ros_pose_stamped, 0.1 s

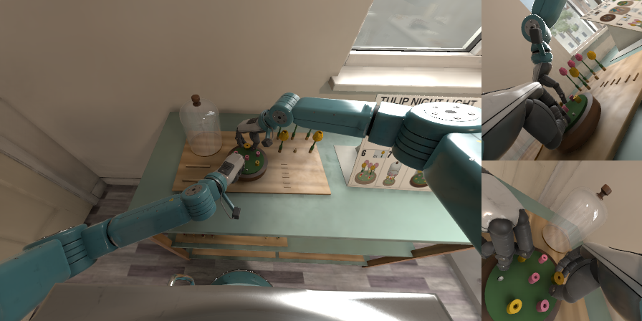R 569 -15 63, 0 -1 -100, 57 82 -1, 25, tips 15 26 124, 24 67 125, 6 66 125. L 477 7 54, 49 -24 -84, -76 35 -55, 0, tips 21 -44 80, 18 -43 123, 6 -43 74. Base. Camera 142 1 549, 59 1 -80, 2 -100 0
right_pose: {position: {x: 0.5691, y: -0.0146, z: 0.0631}, orientation: {x: 0.299, y: 0.954, z: -0.006, w: 0.001}}
right_gripper: {position: 0.0251}
right_thumb: {thumb_x: 0.0152, thumb_y: 0.0265, thumb_z: 0.1243}
right_index: {index_x: 0.0239, index_y: 0.0668, index_z: 0.1253}
right_middle: {middle_x: 0.0059, middle_y: 0.0663, middle_z: 0.1248}
left_pose: {position: {x: 0.4766, y: 0.0067, z: 0.0538}, orientation: {x: -0.515, y: 0.808, z: -0.242, w: 0.150}}
left_gripper: {position: 0.0000}
left_thumb: {thumb_x: 0.0213, thumb_y: -0.0441, thumb_z: 0.0804}
left_index: {index_x: 0.0180, index_y: -0.0432, index_z: 0.1225}
left_middle: {middle_x: 0.0059, middle_y: -0.0433, middle_z: 0.0745}
base: {forward: 0.0000, left: 0.0000, turn_left: 0.000}

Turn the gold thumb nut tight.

right_pose: {position: {x: 0.5699, y: -0.0131, z: 0.0630}, orientation: {x: 0.150, y: 0.989, z: -0.004, w: 0.002}}
right_gripper: {position: 0.0260}
right_thumb: {thumb_x: 0.0153, thumb_y: 0.0271, thumb_z: 0.1240}
right_index: {index_x: 0.0238, index_y: 0.0670, index_z: 0.1253}
right_middle: {middle_x: 0.0059, middle_y: 0.0664, middle_z: 0.1249}
left_pose: {position: {x: 0.4756, y: 0.0093, z: 0.0421}, orientation: {x: -0.517, y: 0.810, z: -0.232, w: 0.148}}
left_thumb: {thumb_x: 0.0212, thumb_y: -0.0446, thumb_z: 0.0801}
left_index: {index_x: 0.0204, index_y: -0.0332, index_z: 0.1174}
left_middle: {middle_x: 0.0066, middle_y: -0.0429, middle_z: 0.0752}
base: {forward: 0.0000, left: 0.0001, turn_left: 0.000}
